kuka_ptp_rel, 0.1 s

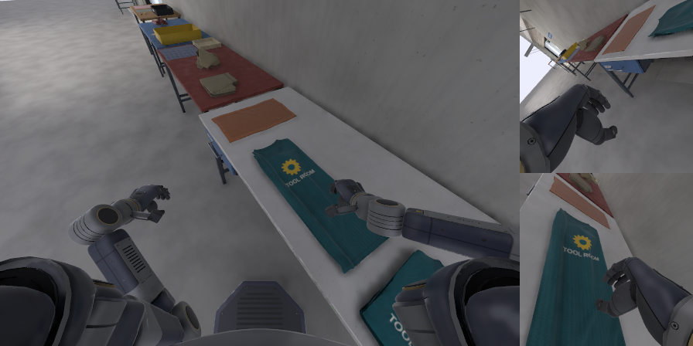R joints 78 88 -126 125 8 -46 87, 422 -272 936, 19 -5 -98, 98 4 19, 37, tips 15 21 125, 21 72 125, 4 73 125, -13 73 122, -27 75 109. L joints 82 -1 -42 121 28 -82 -35, 402 341 932, 17 0 -99, -99 0 -17, 37, tips 15 -21 124, 21 -73 125, 4 -73 125, -12 -73 122, -28 -75 109. Torso joints 628. Base. Head 0 52. Camera 107 -1 1482, 62 0 -78, 0 -100 0

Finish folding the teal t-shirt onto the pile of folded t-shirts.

R: PTP_REL {A1 -0.94, A2 -1.13, A3 2.31, A4 -2.11, A5 1.83, A6 -0.77, A7 -4.31}
R: GRIP(36.9)
L: PTP_REL {A1 0.02, A2 -0.13, A3 0.02, A4 -0.04, A5 -0.03, A6 0.09, A7 -0.14}
L: GRIP(37.5)
